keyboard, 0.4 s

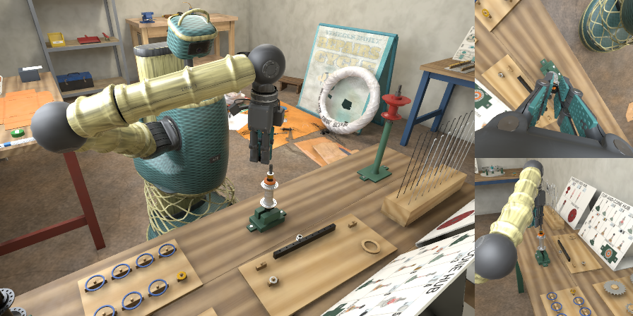R 64 395 666, 0 100 0, 34 0 94, 13. Base. Camera 622, 0 52 85, 100 0 0

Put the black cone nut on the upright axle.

> d12 r2 s4 q7 x6
